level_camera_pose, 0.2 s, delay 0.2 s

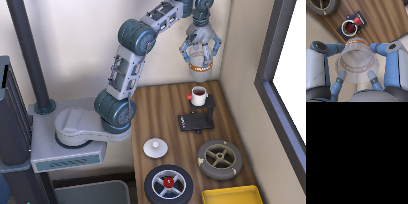R 189 957 1214, 9 100 4, -24 -2 97, 88, tips 0 -53 156, 54 0 157, 0 54 157, -53 0 157. Base. Camera 2074, 0 71 71, 100 0 0
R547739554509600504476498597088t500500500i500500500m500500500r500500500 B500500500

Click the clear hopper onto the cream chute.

R544733536513599504486497599073t500536488i448500477m500446478r553500477
